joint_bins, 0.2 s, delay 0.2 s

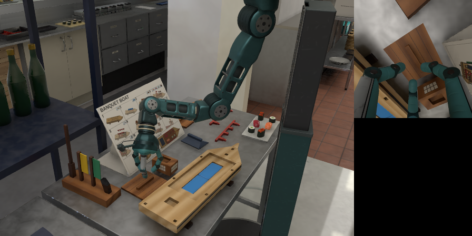R joints -34 15 89 36 -86 117, 387 287 80, 0 0 -100, 18 -98 0, 36, tips 0 -26 153, 23 13 152, -22 13 152. Torso joints 766. Base. Camera -15 1223 831, 26 -85 -46, -95 -31 2

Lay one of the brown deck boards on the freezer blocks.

129 129 113 130 138 118 62 128 128 128 128 128 128 128 128 128 128 128 128 128
